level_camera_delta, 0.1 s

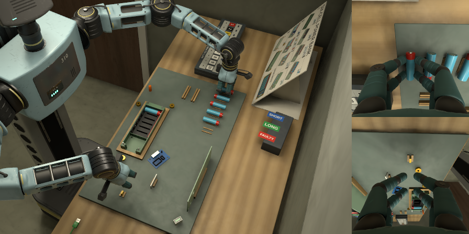R -175 1095 574, 11 95 29, -93 -1 36, 12, tips 19 -14 131, 19 14 131, -19 14 131, -19 -14 131. L 203 1163 1014, 0 100 0, -39 0 -92, 12, tips 19 14 130, 19 -14 130, -19 -14 130, -19 14 130. Base. Camera 1199, 0 80 60, 100 0 0

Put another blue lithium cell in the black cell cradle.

R500500500500500500499t500500500i500500500m500500500r500500500 L495472498501500500489t500487494i500520490m500521490r500480490 B500500500
